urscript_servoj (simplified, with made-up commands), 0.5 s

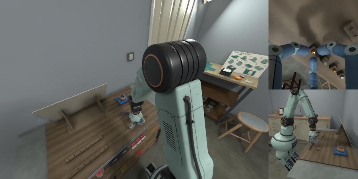R joints 15 12 131 5 29 53, 321 -93 29, -1 0 -100, 30 -95 0, 19, tips 0 -17 133, 15 9 133, -15 9 133. Torso joints 239. Base. Camera 41 154 650, 60 -51 -61, -64 -77 0
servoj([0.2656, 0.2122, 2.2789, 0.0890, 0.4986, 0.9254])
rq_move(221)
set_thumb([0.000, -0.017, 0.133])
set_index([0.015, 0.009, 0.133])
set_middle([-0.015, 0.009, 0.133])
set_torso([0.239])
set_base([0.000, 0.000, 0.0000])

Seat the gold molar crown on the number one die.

rq_move(253)
set_thumb([0.000, -0.009, 0.133])
set_index([0.007, 0.004, 0.133])
set_middle([-0.006, 0.004, 0.133])
